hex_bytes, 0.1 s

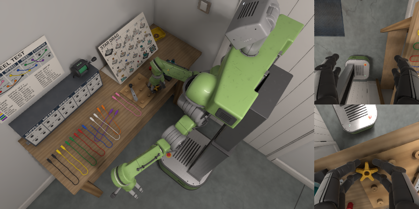R 49 1277 799, -1 100 0, -83 -1 -55, 27, tips 18 -21 147, 18 21 147, -18 22 146, -18 -22 147. L -94 1157 165, 0 100 1, -79 -1 62, 126, tips 18 74 147, 18 -74 147, -18 -74 147, -18 74 147. Base. Camera 1309, 4 88 47, 100 -4 0

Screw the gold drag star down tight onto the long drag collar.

7FE801805800800800C98800800800800800800800800800800800800800800800800800800000800800800800800800800800800800800800800800800
